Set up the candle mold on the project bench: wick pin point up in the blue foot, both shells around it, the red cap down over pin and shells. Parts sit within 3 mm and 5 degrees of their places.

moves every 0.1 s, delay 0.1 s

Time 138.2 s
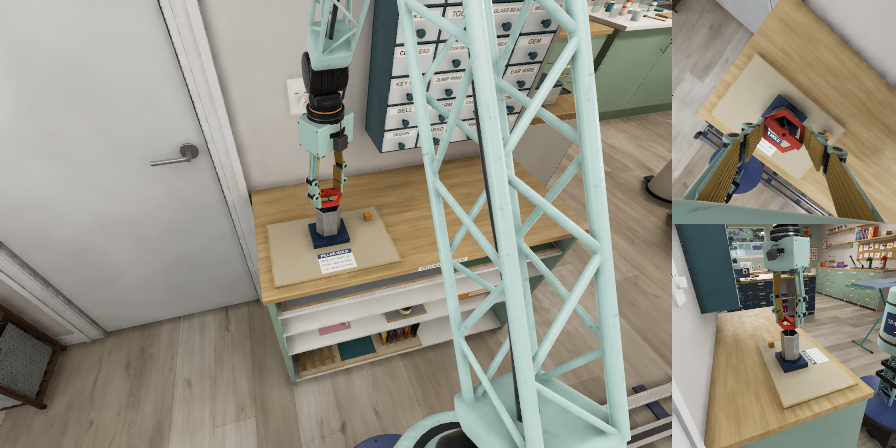C546 R493648423500600500569500573076e517473351

R500501500
R501501500
R501502500
R500503500
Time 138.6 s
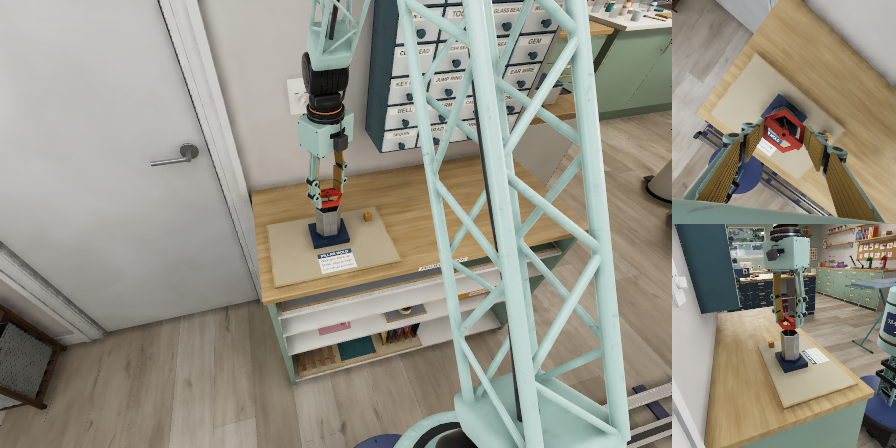C546 R494649423500600500569500573076e517474351

R500504500
R500505500
R500505500
R500505500
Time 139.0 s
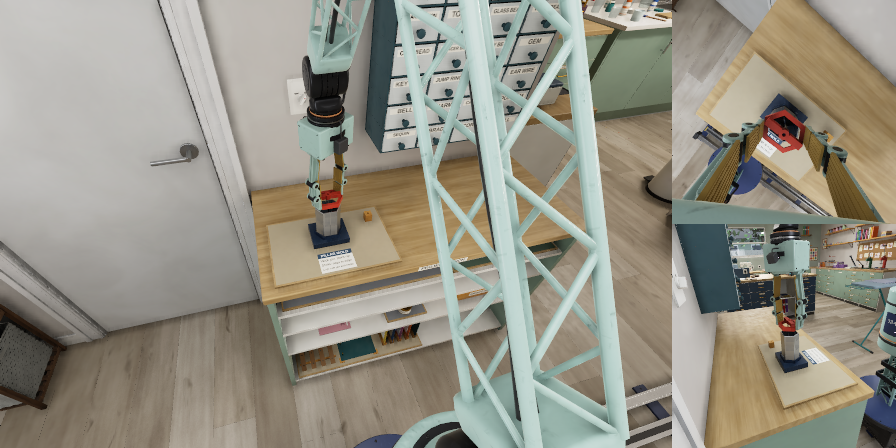C546 R494651423500600500569500573076e517475352

R500504500
R500505500
R500505500
R500505500
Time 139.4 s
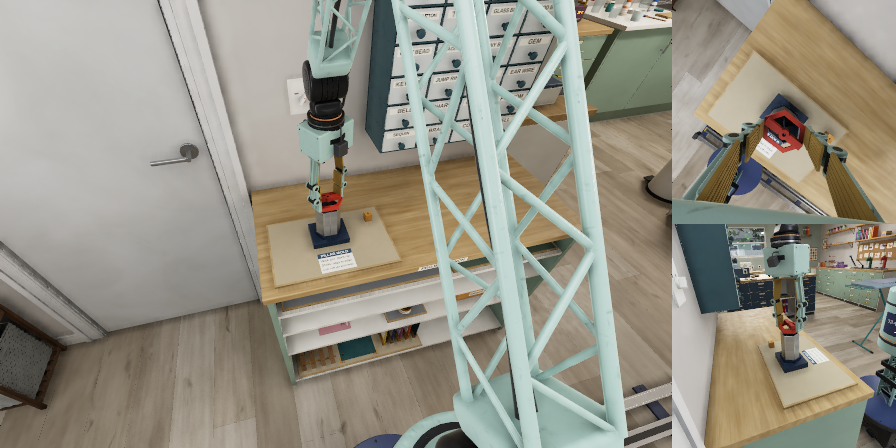C546 R494653423500600500569500573076e517476353

R500504500
R500505500
R500505500
R500505500
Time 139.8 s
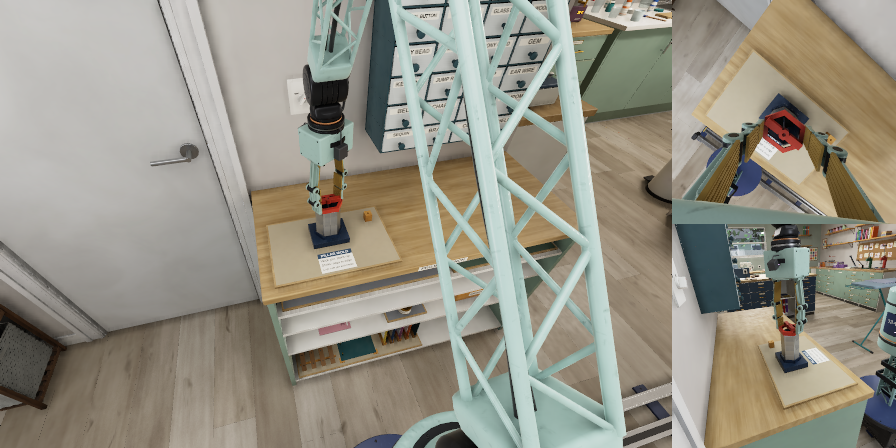C546 R494655423500600500569500573076e516477355

R500505500
R500505500
R500505500
R500505500
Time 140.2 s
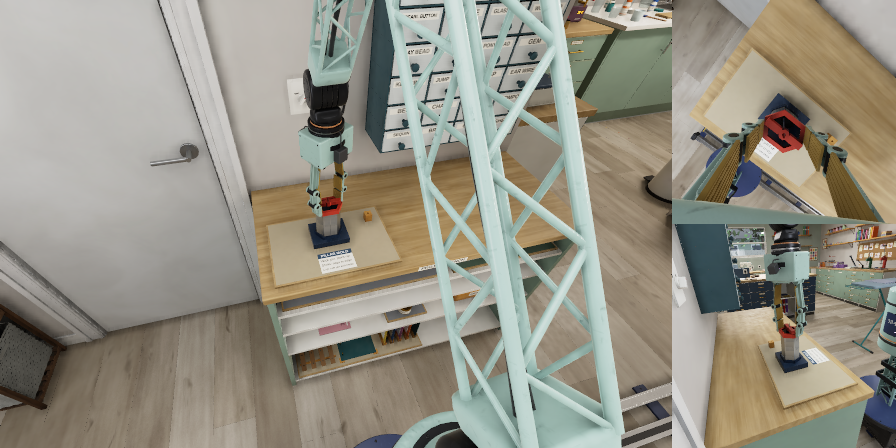C546 R494658423500600500569500573076e516478356

R500504501
R500502500
hold
hold
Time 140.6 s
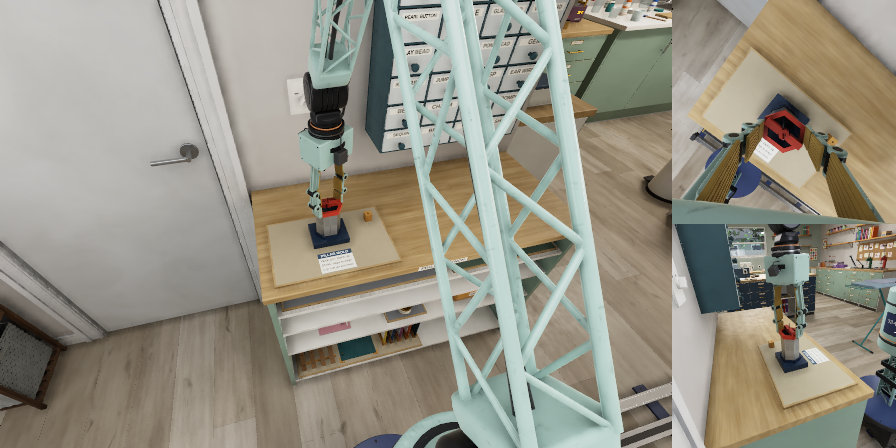C546 R494658423500600500569500573076e516479356

hold
R500502500500500500522
hold
hold
R500501500
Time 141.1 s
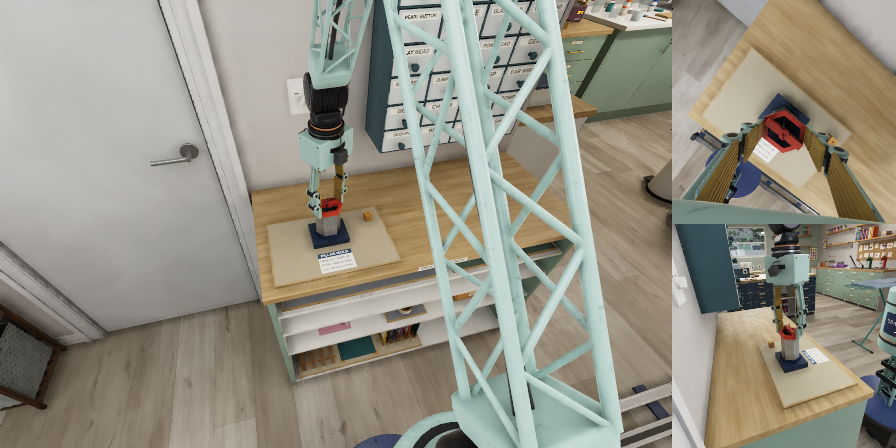C546 R494659423500600500569500573092e516479357

hold
hold
R500499500
R500498500
R500493500
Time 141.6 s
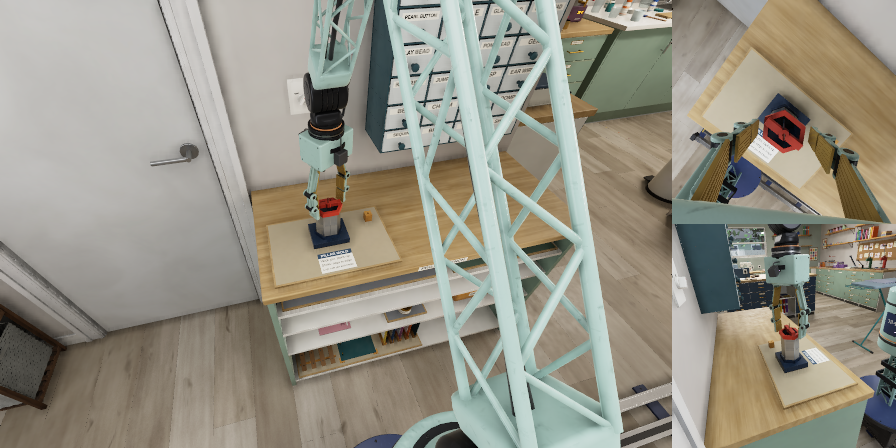C546 R494658423500600500569500573098e516479356

R500486500
R500476498
R501466495
R503462491
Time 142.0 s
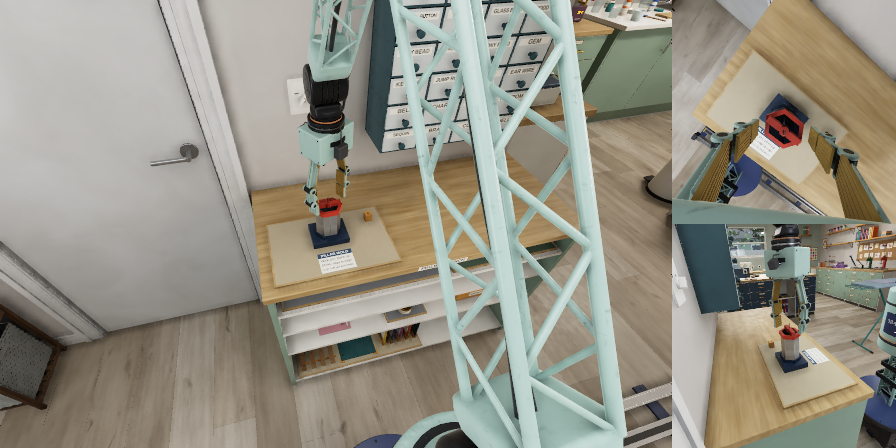C546 R494651422500600500569500573098e518473350

R504463485
R504472484
R504482485
R503492490
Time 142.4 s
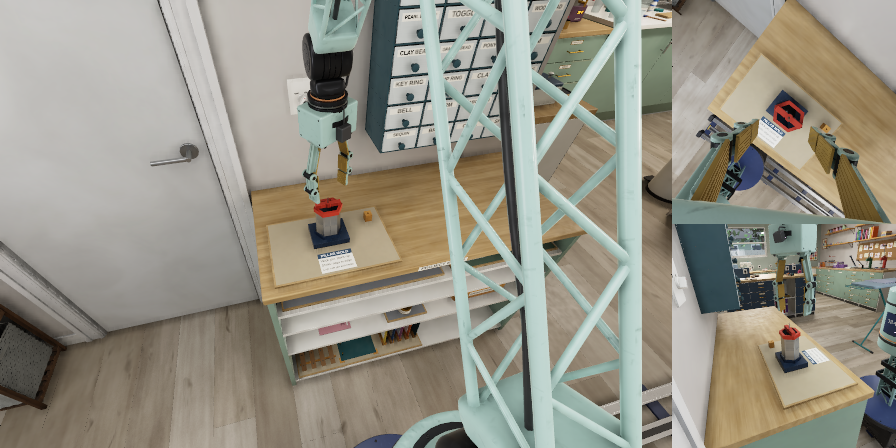C546 R496636417500600501569499573098e521464339

hold
R500500499
hold
hold
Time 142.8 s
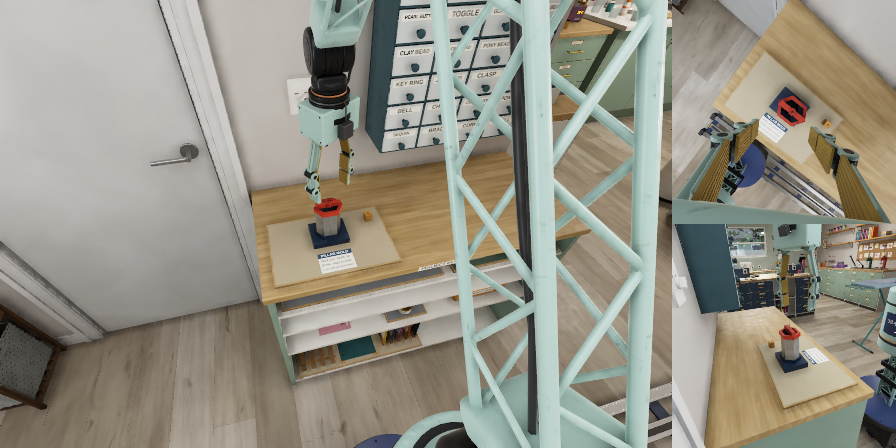C546 R496635415500600500569500573098e521464338

hold
hold
hold
hold
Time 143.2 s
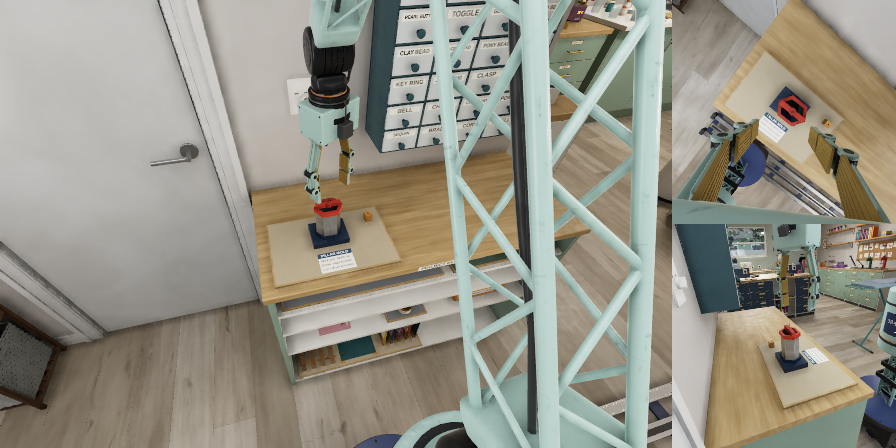C546 R496635415500600500569500573098e521464338

hold
hold
hold
hold
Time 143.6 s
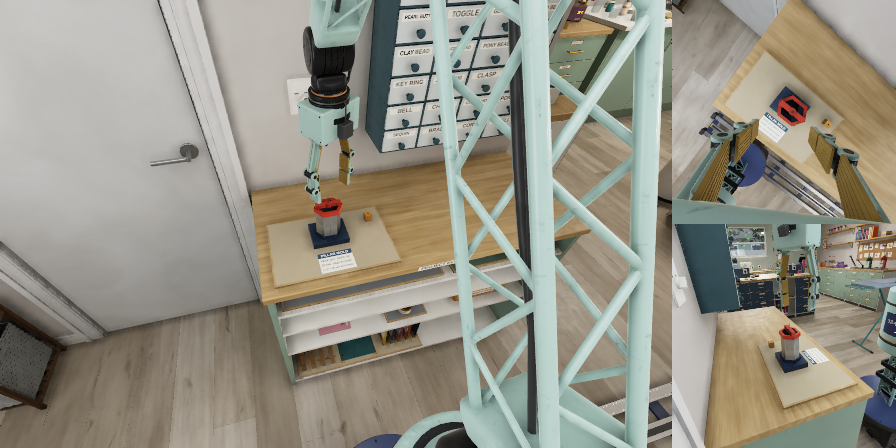C546 R496635415500600500569500573098e521464338

hold
hold
hold
hold
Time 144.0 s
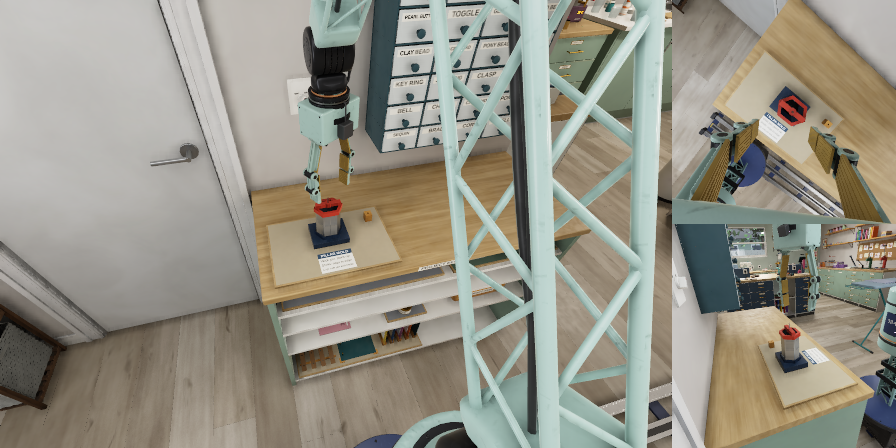C546 R496635415500600500569500573098e521464338

done
